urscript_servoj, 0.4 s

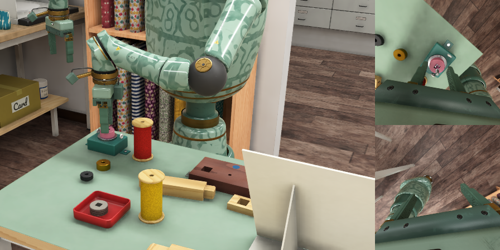R joints -23 108 -5 132 -119 63 -148, 295 -383 939, 0 0 -100, 0 -100 0, 110. L joints 53 23 -71 103 94 -121 72, 395 71 872, 0 0 -100, -66 -75 0, 48. Torso joints 372. Base. Camera 1044 1181 1432, -59 -70 -40, -77 63 3
servoj([-0.3998, 1.8875, -0.0859, 2.3044, -2.0683, 1.1035, -2.5746]) # right
rq_move(0) # right
servoj([0.9284, 0.3947, -1.2432, 1.8021, 1.6398, -2.1150, 1.2520]) # left
rq_move(144) # left
set_torso([0.372])
set_base([0.000, 0.000, 0.0000])

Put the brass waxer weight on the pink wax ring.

servoj([-0.4017, 1.8879, -0.0837, 2.3049, -2.0687, 1.1041, -2.5736]) # right
servoj([1.0189, 0.4577, -1.2221, 1.8424, 1.7782, -2.1638, 1.2697]) # left
rq_move(135) # left
set_base([0.000, 0.000, -0.0005])
